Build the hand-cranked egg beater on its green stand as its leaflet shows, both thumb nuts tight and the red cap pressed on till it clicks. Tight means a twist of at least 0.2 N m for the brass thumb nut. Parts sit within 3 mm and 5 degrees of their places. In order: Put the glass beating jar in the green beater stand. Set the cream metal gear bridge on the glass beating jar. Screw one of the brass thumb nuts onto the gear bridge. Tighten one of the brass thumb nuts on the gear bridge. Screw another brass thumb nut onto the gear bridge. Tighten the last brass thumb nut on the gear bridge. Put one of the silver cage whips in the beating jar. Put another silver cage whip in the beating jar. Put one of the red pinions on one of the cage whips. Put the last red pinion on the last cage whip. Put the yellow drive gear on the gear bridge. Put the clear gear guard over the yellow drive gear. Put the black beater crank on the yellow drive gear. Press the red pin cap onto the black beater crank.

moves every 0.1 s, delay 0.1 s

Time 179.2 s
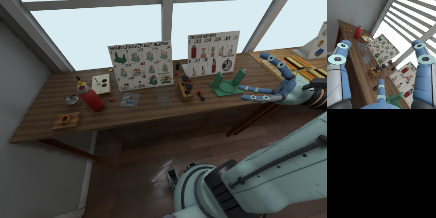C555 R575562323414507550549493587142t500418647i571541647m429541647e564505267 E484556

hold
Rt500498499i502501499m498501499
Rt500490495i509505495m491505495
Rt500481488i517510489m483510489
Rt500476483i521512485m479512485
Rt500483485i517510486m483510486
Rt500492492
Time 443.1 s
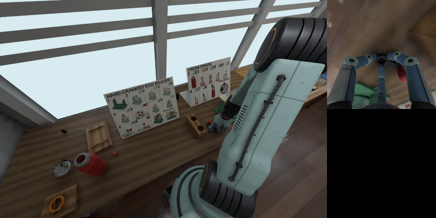C550 R587660341500600500442500582029t500479647i520512647m480511647e564521307 E475550

R500502500t500506497i493495496m507496496
R500502500t500512494i485491491m513493492
Rt500516492i479488488m519489489
R500500500i481489489
hold
hold
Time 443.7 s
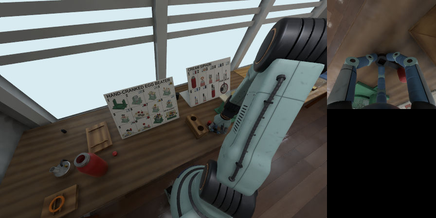C550 R587660341500600500442500582025t500480646i518511646m482510646e564521307 E475550

R500488501500501500500
R502475503501503500500
R506463509502507500500
R510455516502513500500
R514452523503518501500
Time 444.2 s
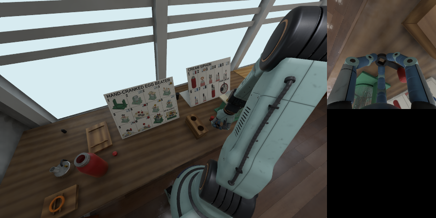C550 R589648344500600502449498586025t500481646i518511646m482510646e561516301 E475550

R518450529504523501500
R521452532503526501500
R523454533503529502500
R526456536502534502500
R529459538501538502500
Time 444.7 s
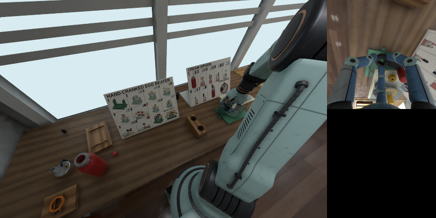C550 R599622360500600508494492600025t500481646i518511646m482510646e559512293 E475550

R533465539500542503500
R536470539499545503500
R538475540497548503500
R536483537496546503500
R531495532496539502500
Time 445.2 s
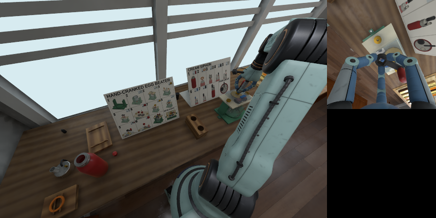C550 R617604380500600504569497573025t500481646i518511646m482510646e569521305 E475550

R525506525497532501500
R514514515498519500500
R506517506500508500500
R501511501
hold
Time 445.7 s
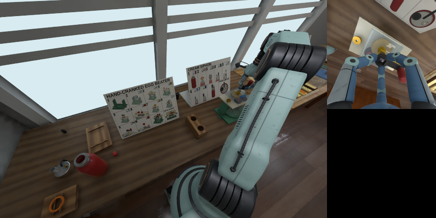C550 R626608389499600500591501540025t500481646i518511646m482510646e578535317 E475550

R500500500500500499500
hold
hold
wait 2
R499501501
R498502502500499500500
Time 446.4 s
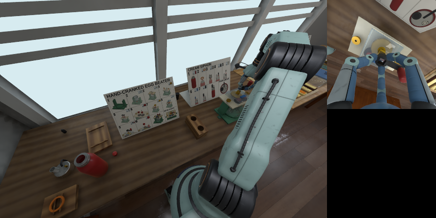C550 R626608389499600501592500540025t500481646i518511646m482510646e578535317 E475550

R497503502
R498504501500499499500
R500505500
R500505500
R500505500
